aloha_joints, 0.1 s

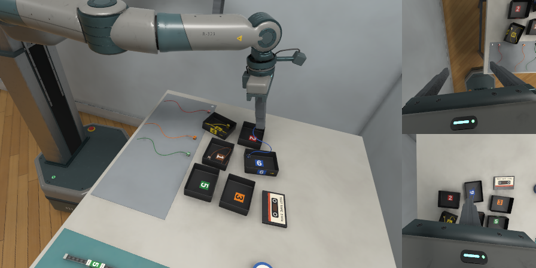R joints 91 19 -87 35 83 -80 26, 881 -293 949, 22 -1 -98, -17 -99 -2, 0. L joints 102 21 -84 77 -82 102 -123, 683 106 1084, 0 0 -100, 0 -100 0, 128. Torso joints 669. Camera 779 -852 1397, -9 72 -69, 98 19 7
[1.776, 0.372, -1.471, 1.346, -1.423, 1.781, -2.142, 1.00, 1.584, 0.334, -1.512, 0.610, 1.449, -1.401, 0.454, 0.00, 0.669]

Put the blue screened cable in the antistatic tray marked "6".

[1.776, 0.372, -1.471, 1.345, -1.423, 1.781, -2.142, 1.00, 1.574, 0.344, -1.512, 0.627, 1.447, -1.393, 0.461, 0.00, 0.669]
